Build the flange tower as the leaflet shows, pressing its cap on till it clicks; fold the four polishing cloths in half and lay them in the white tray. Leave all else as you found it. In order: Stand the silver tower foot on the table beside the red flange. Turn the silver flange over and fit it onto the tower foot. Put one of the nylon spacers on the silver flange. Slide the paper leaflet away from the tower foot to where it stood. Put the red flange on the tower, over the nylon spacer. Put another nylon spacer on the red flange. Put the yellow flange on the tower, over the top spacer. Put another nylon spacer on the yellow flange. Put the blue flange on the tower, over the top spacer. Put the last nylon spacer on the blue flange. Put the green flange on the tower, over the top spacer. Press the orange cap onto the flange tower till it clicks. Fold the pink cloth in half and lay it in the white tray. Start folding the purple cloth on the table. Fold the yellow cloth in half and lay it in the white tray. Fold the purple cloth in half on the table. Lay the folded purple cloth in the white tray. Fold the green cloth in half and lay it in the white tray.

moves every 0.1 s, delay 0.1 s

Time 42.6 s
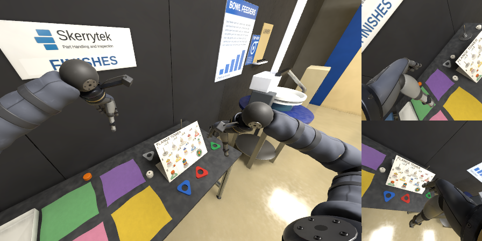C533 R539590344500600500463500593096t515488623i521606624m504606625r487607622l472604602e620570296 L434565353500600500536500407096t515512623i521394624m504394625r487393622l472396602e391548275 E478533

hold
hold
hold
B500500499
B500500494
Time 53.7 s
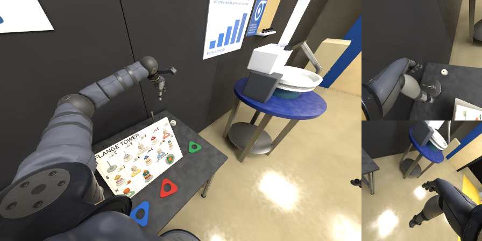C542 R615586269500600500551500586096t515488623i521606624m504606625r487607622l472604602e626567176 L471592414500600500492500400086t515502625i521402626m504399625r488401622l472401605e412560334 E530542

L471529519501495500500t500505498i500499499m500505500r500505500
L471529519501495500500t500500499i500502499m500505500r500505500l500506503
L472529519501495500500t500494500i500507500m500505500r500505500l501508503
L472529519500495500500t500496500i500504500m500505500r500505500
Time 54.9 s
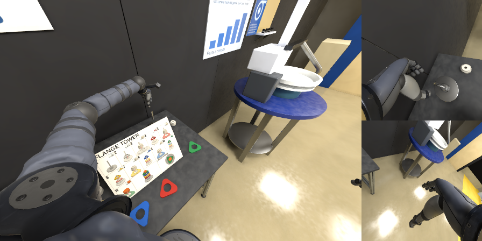C542 R615586269500600500551500586096t515488623i521606624m504606625r487607622l472604602e626567176 L446618431500600500508500400053t516486624i521419625m504416625r488415622l473413609e413567334 E530542

L500508500m500500501
L501515501t499500500i500503500m500504500r500504500l500504500
L501523502t500495500i500503500m500501500r500504500l500504500
L501529502t501484498i500508499m500503499r500506500l500505500
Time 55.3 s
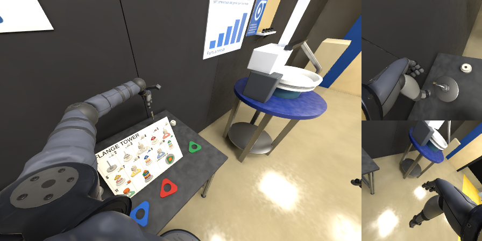C542 R615586269500600500551500586096t515488623i521606624m504606625r487607622l472604602e626567176 L446622432500600500508500400055t515488625i521418625m504418625r488417622l473415609e414568334 E530542

L500532501t500499500i500501500m500502500l500504500
L500532501t500490498i500507499m500506499r500506500l500505500
L500531500t499502501i500502501m500502501r500503500
L500530500t500499500i500504500m500504500r500504500l500504500
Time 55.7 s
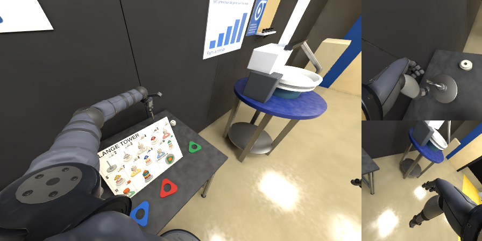C542 R615586269500600500551500586096t515488623i521606624m504606625r487607622l472604602e626567176 L447635432500600500508500400042t515480624i521424625m504422625r488423622l473421609e417573335 E530542

L500523500m500504501
L500515500t500494499i500504499m500502499
L500507500t501487498i500506499m500502499
Lt500499500i500501500m500501500
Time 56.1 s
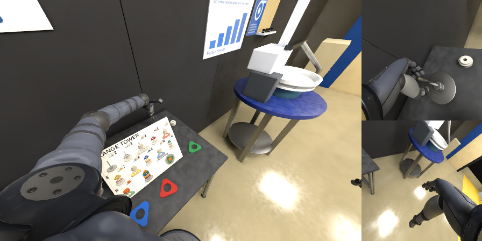C542 R615586269500600500551500586096t515488623i521606624m504606625r487607622l472604602e626567176 L446646432500600500508500400036t515478624i521428625m504426625r488427622l473425609e420578335 E530542

Lt500506501i500497501
Li500496501
Lt500498500i500503500m500503500r500504500l500504500
Lt500496500i500505500m500505500r500505500l500505500
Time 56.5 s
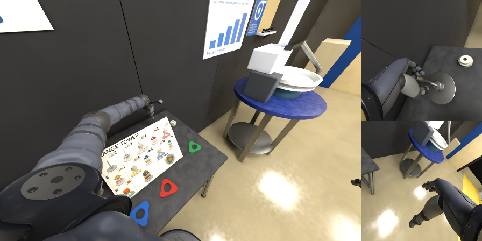C542 R615586269500600500551500586096t515488623i521606624m504606625r487607622l472604602e626567176 L446646432500600500508500400035t515477624i521428625m504427625r488427622l473425609e420578335 E530542

Lt500495500i500505500r500505500l500505500
Lt500497500i500504500m500505500r500505500l500505500
Lt500497500i500505500m500505500r500505500l500505500
Lt500497500i500505500m500505500r500505500l500505500
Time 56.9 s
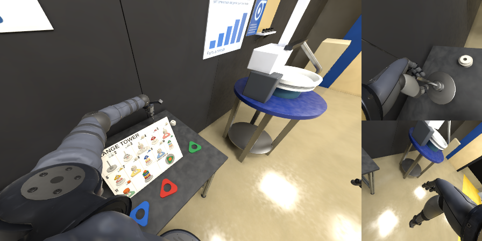C542 R615586269500600500551500586096t515488623i521606624m504606625r487607622l472604602e626567176 L446646432500600500508500400025t515473624i521433625m504432625r488433622l473431609e420578335 E530542

Lt500497500i500505500m500505500r500505500l500505500
Lt499496500i500505500m500505500r500505500l500505500
Li500505500m500505500r500505500l500505500
Lt500496500i500505500m500505500r500505500l500505500
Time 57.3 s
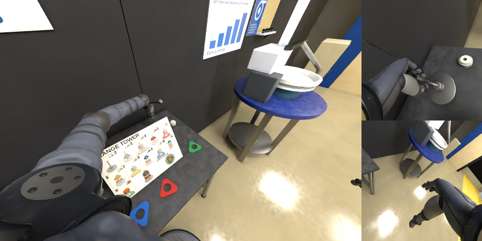C542 R615586269500600500551500586096t515488623i521606624m504606625r487607622l472604602e626567176 L446646432500600500508500400016t515469624i521440625m504438625r488439622l472437609e420578335 E530542

Lt500496500i500506500m500505500r500505500l500505500
Lt500496500i500500499m500505500r500505500l500505500
Lt500496500i500500499m500505500r500505500l500505500
Lt500501500m500505500
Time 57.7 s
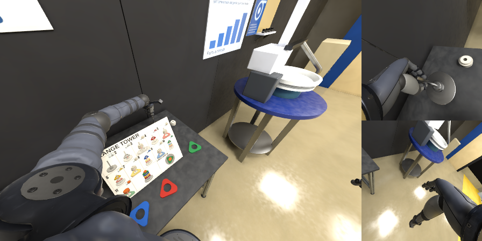C542 R615586269500600500551500586096t515488623i521606624m504606625r487607622l472604602e626567176 L446646432500600500508500400007t515466624i521443626m504445625r488445622l472443609e420578335 E530542

Lt501486495i499512497m500503498r500504500l500504500
Lt503475489i499518494m500505496
Lt503473488i499519493m500505496
Lt504473488i499518493m500505497
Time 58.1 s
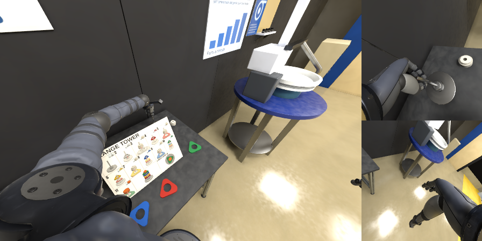C542 R615586269500600500551500586096t515488623i521606624m504606625r487607622l472604602e626567176 L447646432500600500508500400003t515463624i521443626m504448625r488450622l472448609e420578335 E530542

L500500500
Lt504473487i497519491
Lt504470485i496522490
Lt505466482i497525488m501504498
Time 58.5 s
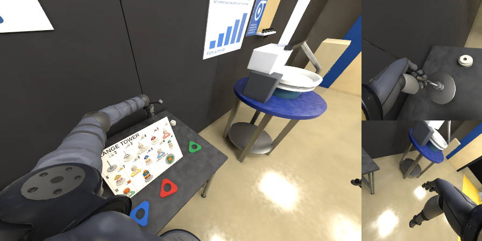C542 R615586270500600500551500586096t515488623i521606624m504606625r487607622l472604602e626567176 L447646432500600500508500400000t515462623i522443626m504450623r488451622l472449609e420578335 E530542

Lt506465480i499526487
Lt506464480i496526487m501505498r500502500l500502500
L500497501m500505498
L500495501
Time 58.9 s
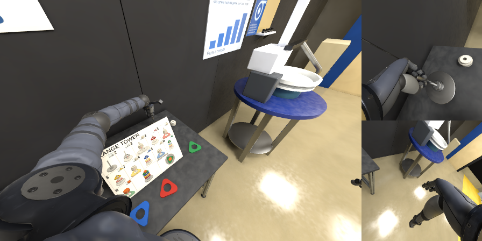C542 R615586270500600500551500586096t515488623i521606624m504606625r487607622l472604602e626567176 L447646432500600500508500400000t515461623i523444626m505450623r488452622l472450609e420578335 E530542

L500493501
L500491501
L500488501
L500487501i496528487
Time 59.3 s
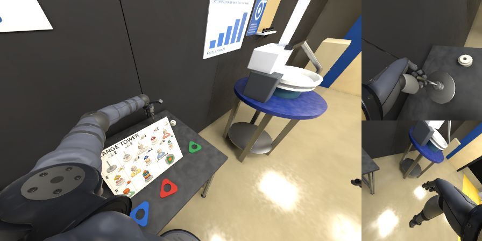C542 R615586269500600500551500586096t515488623i521606624m504606625r487607622l472604602e626567176 L447646431500600499508499400000t515460623i523443626m504451624r488453622l472451609e420577334 E530542

Li496530486m500506498
hold
hold
Lt506463480i497529487m501508496
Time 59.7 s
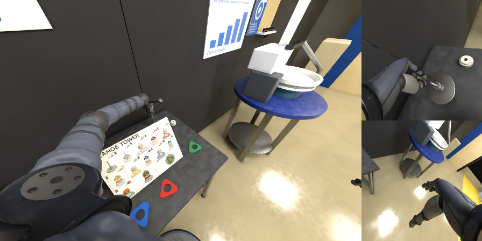C542 R615586269500600500551500586096t515488623i521606624m504606625r487607622l472604602e626567175 L446645431500600500508500400000t514460623i522443627m503452624r488453622l472451609e420577333 E530542

hold
hold
hold
L501489498t507463478i496530486m502506496
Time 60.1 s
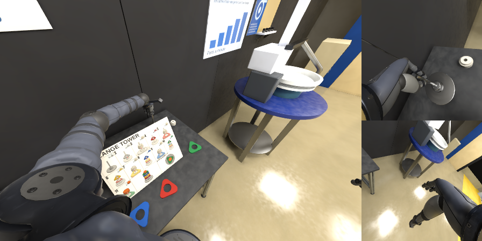C542 R615586269500600500551500586096t515488623i521606624m504606625r487607622l472604602e626567175 L447645432500600500508500400000t513459623i522443627m503454623r488453622l472451609e420577334 E530542

L501485498
L501481498
L501478497
L500476497
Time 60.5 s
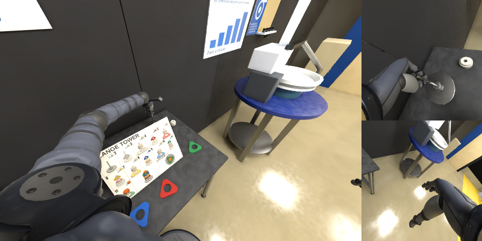C542 R615586269500600500551500586096t515488623i521606624m504606625r487607622l472604602e626567175 L447642431500600499508499400000t513457623i524445627m503452624r488453622l472451609e419576333 E530542

L500470498e495490502
L501472498e495489501
L501476497e496491502
L501482497e497495500
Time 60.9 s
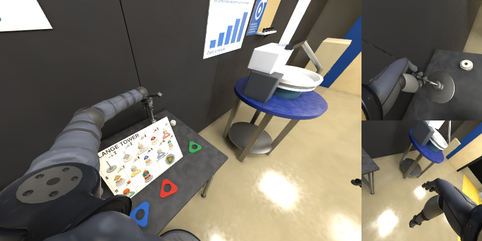C542 R615586269500600500551500586096t515488623i521606624m504606625r487607622l472604602e626567175 L446634432500600499508499400000t513455622i522451625m503451624r488453622l472451609e417573333 E530542

L501487497t507471483i497517491r500498500l500499500e498496500
L500506497t507472483r500496500l500496500e500500500
hold
hold
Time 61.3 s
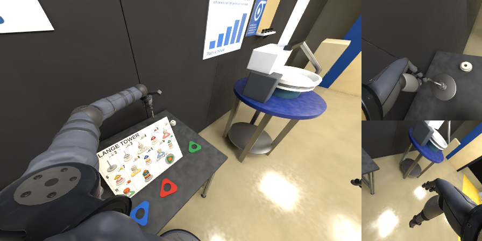C542 R615586270500600500551500586096t515488623i521606624m504606625r487607622l472604602e626567177 L446630433500600500508500400000t512451621i521453624m503449625r488450622l472449609e416571335 E530542

Li498517490
Lm502511494
hold
L500499500500499498500t506478487i499513494m501508496r500499500
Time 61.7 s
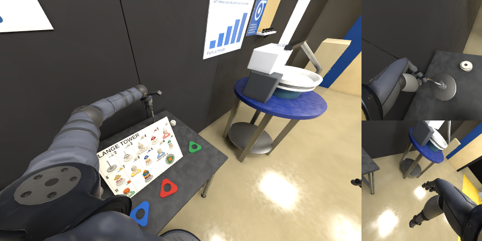C542 R615586269500600500551500586096t515488623i521606624m504606625r487607622l472604602e626567176 L446631432500600500508500400000t512451621i521454624m503449625r488449622l472447609e416571335 E530542

L499499502501498495500t503492496i501503499m500503499r500498500l500498500
L497499502502497491500t501512501i502488503m499493500r500492500l500494500
L497499502502497489500t501512502i503492503m500493501r500497500l500497500
L497498501502496488500t501519502i503487502m501488501r500490501l500492500
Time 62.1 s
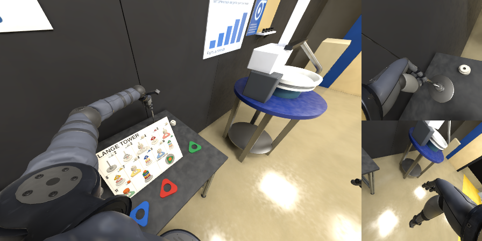C542 R615586269500600500551500586096t515488623i521606624m504606625r487607622l472604602e626567176 L446631433510600502511501401000t512454620i522449625m502446625r488445622l472443609e414571333 E530542

L498498501502496487500t501509502i500495500m500495501r500498500l501497500
L498498502502496487500t501511501i500489500m501492500r500491500l500493500
L497499503502496487500t501502501i499496500m501499500r500498499l500496500
L497499502503496487500t501508501i499491500m501493500r500491500l500491500
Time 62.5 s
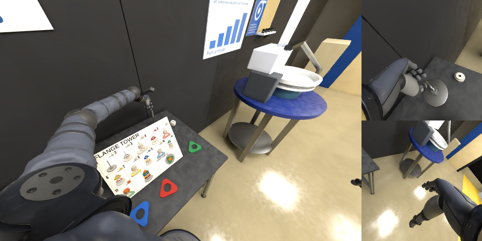C542 R615586269500600500551500586096t515488623i521606624m504606625r487607622l472604602e626567176 L446630434528596506517501401018t513469623i523437627m503437626r488438622l472437609e411572332 E530542

L497500501503496487500t501501501i499500499m501499500r500498500l500497500
L498501500503496487500t501507501i499494499m500493500r500493500l500492500
L498503500503496487500t501500500i499500499m500500499r500499500l500499500
L499505499503496487500t501505500i499494499m500495499r500494500l500494500
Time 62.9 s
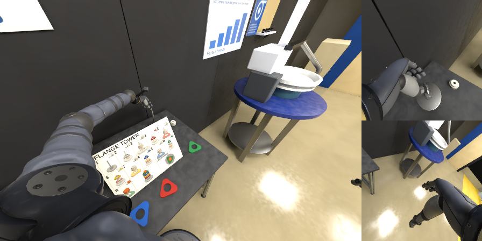C542 R615586269500600500551500586096t515488623i521606624m504606625r487607622l472604602e626567176 L446630435546588512523501403027t514474624i522432626m504432626r488432622l472430609e408574329 E530542

L499506499503496487500t501500500i499499499m501500499r500499500l500499500
L499505499504496488500t500506500i500495500m501494500r500495500l500494500
L498505499504496488500t500502500i500499500m500498500r500499500l500498500
L499508499503497490500t500504500i500496500m500496500r500496500l500496500
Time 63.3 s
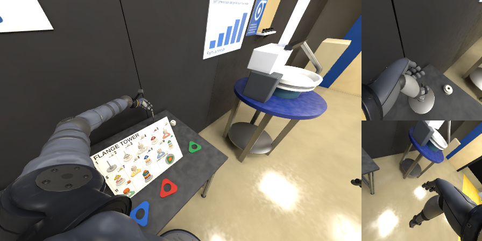C542 R615586269500600500551500586096t515488623i521606624m504606625r487607622l472604602e626567176 L446632435561577519529501404034t515478624i521429625m504428625r488428622l472426609e406577326 E530542

L499514499502498493500
L500518500
L500521500
L500518500
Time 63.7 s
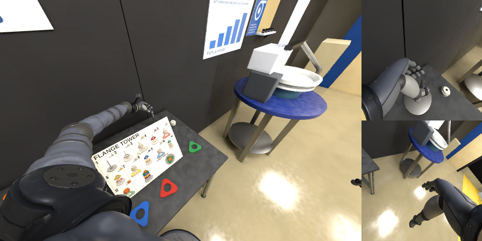C542 R615586269500600500551500586096t515488623i521606624m504606625r487607622l472604602e626567176 L446638435567571523532500405039t515480624i521426625m504426625r488425622l472423609e407583325 E530542

L500513499
L500507500
hold
hold
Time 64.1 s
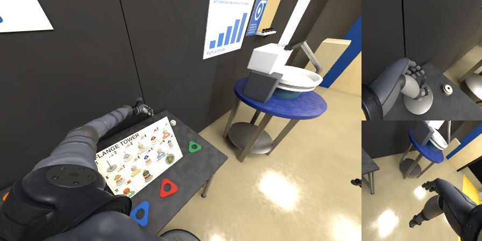C542 R615586269500600500551500586096t515488623i521606624m504606625r487607622l472604602e626567176 L445643435567571522532500405040t515480624i521426625m504426625r488425622l472423609e409587325 E530542

hold
Lt500495500i500504500m500504500r500505500l500504500
hold
Lt500495500i500504500m500504500r500505500l500505500
Lt500496500i500504500m500504500r500505500l501505500
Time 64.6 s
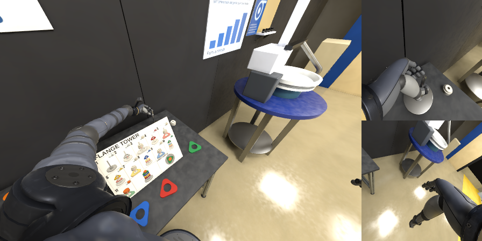C542 R615586269500600500551500586096t515488623i521606624m504606625r487607622l472604602e626567176 L446643435567571522532500405032t515476624i521429625m504429625r488429622l472427609e410587325 E530542

Lt500496500i500504500m500504500r500505500l501505500
Li500504500m500504500r500506500l500505500
Lt500496500i500504500m500504500r500506500l500505500
Lt500496500i500504500m500504500r500506500l500505500
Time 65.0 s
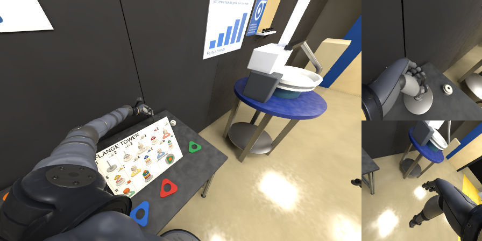C542 R615586269500600500551500586096t515488623i521606624m504606625r487607622l472604602e626567176 L446643435567571522532500405024t515472624i521434625m504434625r488435622l472432609e410587325 E530542

Lt500496500i500504500m500504500r500506500l500506500
Lt500496500i500504500m500504500r500506500l500506500
Lt500496500i500504500m500504500r500506500l500506500
Lt500496500i500504500m500505500r500506500l500506500
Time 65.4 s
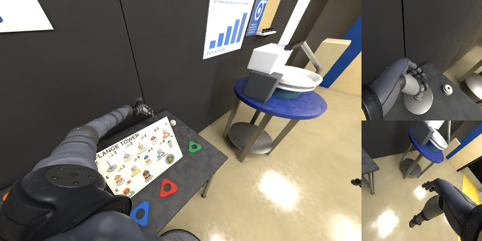C542 R615586269500600500551500586096t515488623i521606624m504606625r487607622l472604602e626567176 L446643435567571522532500405014t515467624i521438625m504439625r488443622l472440610e410587325 E530542

Lt499496500i500504500m500505500r500505500l500506500
Lt499496500i499500500m500505500l500505500
L501500499t500496500i500499500m500499500
Lt501490497i500506498m500503499r500499500l500499500
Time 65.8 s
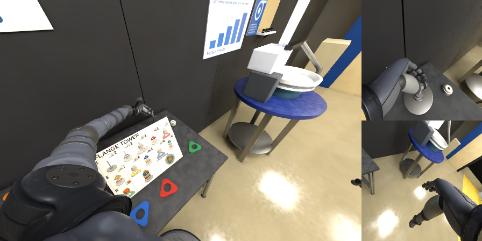C542 R615586269500600500551500586096t515488623i521606624m504606625r487607622l472604602e626567176 L446643435567571523532500405008t515464625i521440626m504443626r488448622l472446610e410587325 E530542

Lt503476489i500515494m500507496
Lt504468483i499521491m500511494
L500500500500500499500
Lt505469484i498520492m501512495r500501500l500501500
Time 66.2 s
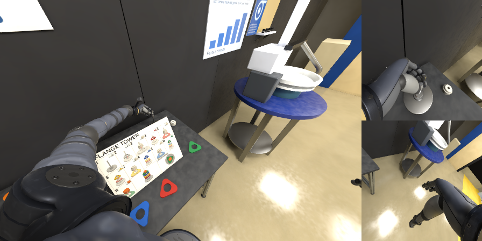C542 R615586269500600500551500586096t515488623i521606624m504606625r487607622l472604602e626567176 L446643434567571522532500405004t515461623i522441625m503442625r488447622l472445610e409587325 E530542

hold
Lt505469484
Li498521491m501513494
hold
Lt505468483
